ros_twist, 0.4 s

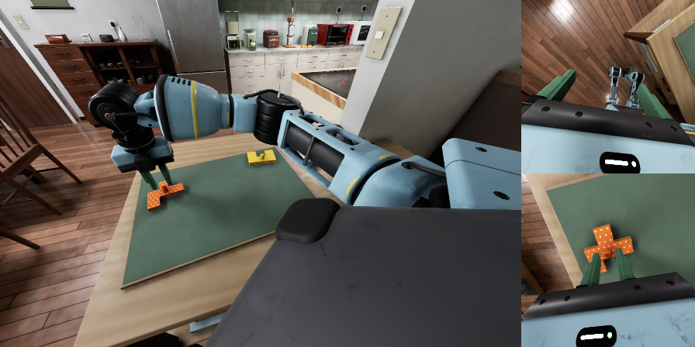R 613 -188 55, 3 -2 -100, -53 -85 0, 28. L 361 246 287, 0 0 -100, 0 -100 0, 110. Base. Head -55 42. Camera 199 -68 389, 43 -61 -67, -82 -57 0

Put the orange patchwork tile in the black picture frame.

right_twist: {linear: {x: -0.003, y: 0.002, z: -0.039}, angular: {x: -0.05, y: -0.09, z: 0.00}}
right_gripper: {position: 0.028}
left_twist: {linear: {x: 0.000, y: 0.000, z: 0.000}, angular: {x: 0.00, y: 0.00, z: 0.00}}
left_gripper: {position: 0.110}
cmd_vel: {linear: {x: 0.000, y: 0.000}, angular: {z: 0.000}}
head: {pan: 0.00, tilt: 0.00}
